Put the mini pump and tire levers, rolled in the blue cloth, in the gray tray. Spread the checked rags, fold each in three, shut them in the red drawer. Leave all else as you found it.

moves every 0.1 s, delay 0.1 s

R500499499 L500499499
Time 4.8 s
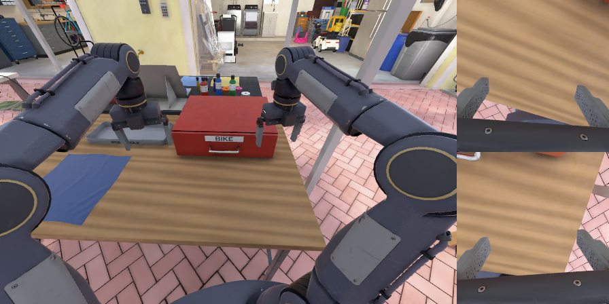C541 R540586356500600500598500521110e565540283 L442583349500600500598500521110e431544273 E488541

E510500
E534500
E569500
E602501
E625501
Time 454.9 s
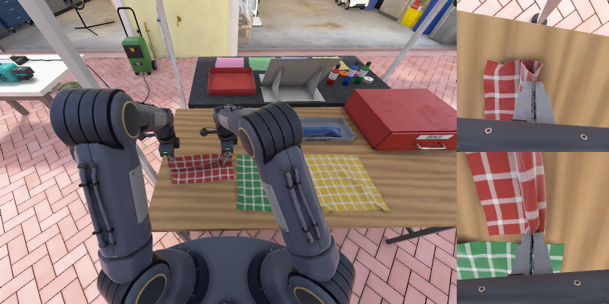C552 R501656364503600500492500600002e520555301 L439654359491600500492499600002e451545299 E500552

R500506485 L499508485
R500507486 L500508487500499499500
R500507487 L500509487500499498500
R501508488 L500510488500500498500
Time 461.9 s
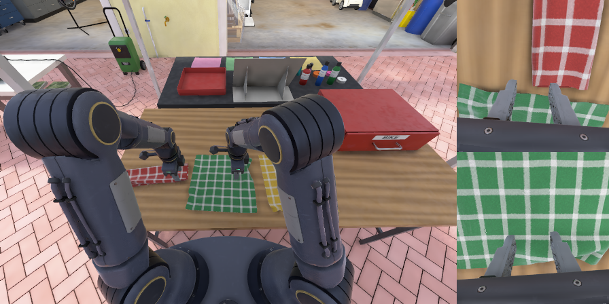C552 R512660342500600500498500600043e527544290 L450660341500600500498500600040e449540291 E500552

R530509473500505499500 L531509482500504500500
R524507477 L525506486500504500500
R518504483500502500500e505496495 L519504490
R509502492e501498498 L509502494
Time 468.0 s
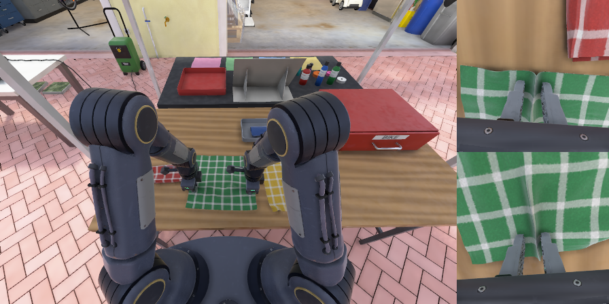C552 R525674330501600500506500600020e530546294 L464674333500600500506500600021e459545298 E500552

hold
R500503499500500500495 L500503499500500500495
hold
R501502499
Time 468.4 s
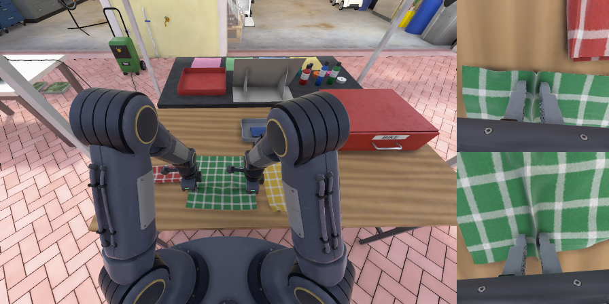C552 R525674330501600500506500600016e530546294 L464674333500600500506500600016e459545298 E500552

hold
R500503499500500501496 L500502499500500500495
hold
L500503499
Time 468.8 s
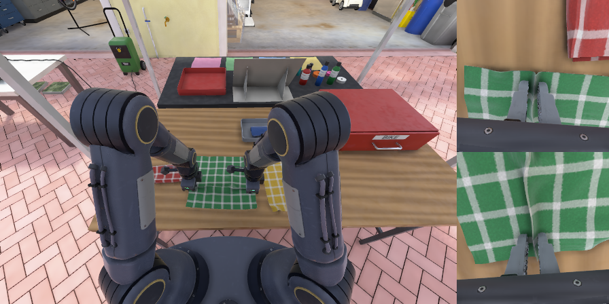C552 R525674330500600500506500600012e530546294 L464674333500600500506500600011e459545298 E500552

hold
R500502498500500500497 L500503499500500500497
R500503498500500500504
R500503498500500500509
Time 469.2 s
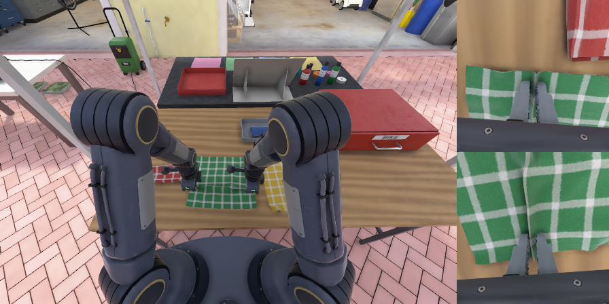C552 R525674330500600500506500600009e531546294 L464674333500600500506500600008e459545298 E500552

hold
R501502498500500500497 L500502499500500499497
hold
R500503499 L500503498500500500504
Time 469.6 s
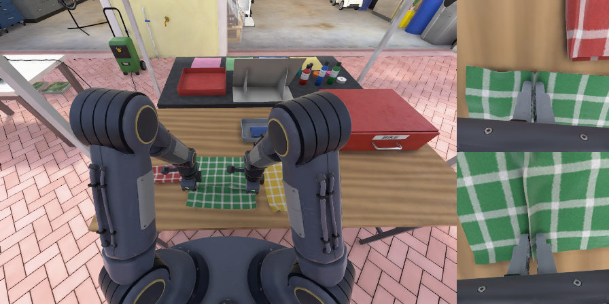C552 R525673330500600500506499600008e530545294 L464674333500600500506500600003e459545298 E500552

hold
L500503498500500500495
hold
hold
hold
